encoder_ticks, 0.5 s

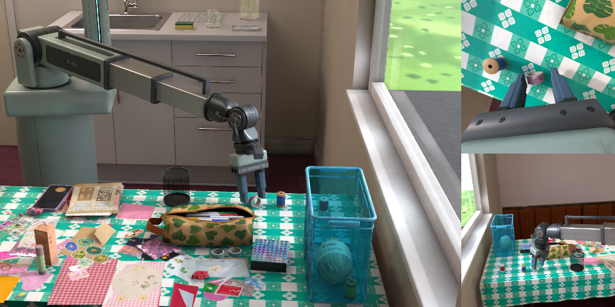R joints -48 85 167 166 -6 -71 -156, 654 639 33, 23 11 -97, 43 -90 0, 45. Camera 2239 444 828, -92 8 -39, 8 100 0
1502,3011,167,166,1982,1237,273,45

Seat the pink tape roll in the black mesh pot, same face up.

1526,3019,207,206,2077,1007,234,45
